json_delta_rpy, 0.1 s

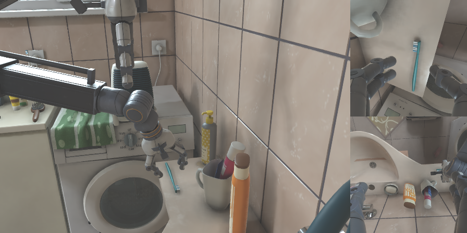R 633 -221 436, 0 0 -100, 0 100 0, 126, tips 0 -75 146, 12 74 147, -12 74 147. L 746 -10 81, 36 21 -91, -93 -2 -37, 52, tips 0 42 146, 12 -27 147, -12 -27 146. Camera 627 -792 567, 16 91 -38, 98 -18 -3

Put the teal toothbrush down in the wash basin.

{"left": {"position": {"x": -2.0, "y": -1.0, "z": 13.7}, "grip": 0.39, "thumb": {"thumb_x": 0.0, "thumb_y": 1.7, "thumb_z": 0.9}, "index": {"index_x": 0.0, "index_y": -3.8, "index_z": 0.5}, "middle": {"middle_x": 0.0, "middle_y": -4.4, "middle_z": 0.5}}}
